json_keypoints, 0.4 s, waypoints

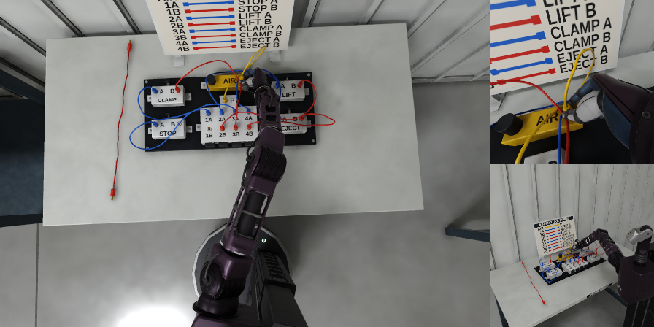R 146 -786 928, 70 -9 -71, -27 -95 -14, 4, tips 11 26 105, 14 45 106, 6 38 52, -9 36 47, -18 35 43. Base. Camera 45 -369 2113, 3 -10 -99, -98 -20 -1
{"arm": {"points": [62.2, -774.9, 1013.6, 148.9, -774.9, 929.8, 142.5, -797.3, 926.5], "thumb": [10.8, 25.6, 105.5], "index": [14.0, 45.4, 106.1], "middle": [5.7, 38.2, 52.2], "ring": [-8.5, 35.8, 47.0], "little": [-18.4, 35.2, 42.9]}, "base": [0.0, 0.0, 0.000]}

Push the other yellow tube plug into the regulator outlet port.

{"arm": {"points": [64.3, -773.7, 1001.0, 150.1, -774.7, 916.6, 144.7, -793.7, 913.7], "thumb": [15.8, 57.6, 92.4], "index": [19.5, 17.9, 91.2], "middle": [5.7, 38.2, 52.1], "ring": [-8.9, 35.2, 47.4], "little": [-18.1, 35.3, 43.0]}, "base": [-0.1, -0.1, 0.001]}
